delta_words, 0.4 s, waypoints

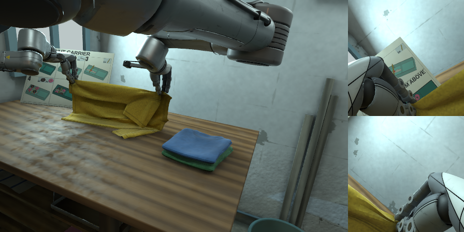R -39 180 888, 9 91 41, 19 -42 89, 0, tips 17 41 134, 27 53 135, 5 53 136, -11 51 131. L -405 179 969, 9 91 41, -19 42 -89, 0, tips 17 -40 135, 25 -53 135, 7 -54 135, -11 -51 132. Camera 344, 2 30 95, 100 -8 0

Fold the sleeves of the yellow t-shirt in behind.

R left 6 down 17 near 26 tipaway 0t505536482i492479490m500488494r500501500 L left 5 down 18 near 26 tipaway 0t505461481i494521489m499509494r500500500
